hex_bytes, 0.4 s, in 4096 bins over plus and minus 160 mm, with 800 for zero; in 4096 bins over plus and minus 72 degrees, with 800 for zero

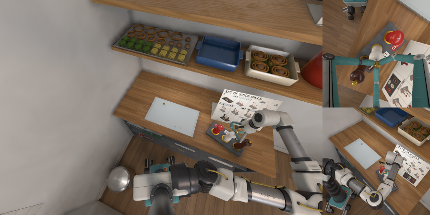R 528 837 242, 1 100 0, 41 0 91, 12, tips 0 -11 167, 12 7 167, -11 7 167. Base. Camera 1009, -1 87 49, 100 1 0

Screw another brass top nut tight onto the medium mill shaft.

8117FB80A800800800FFF800800800800800800800800800800800800
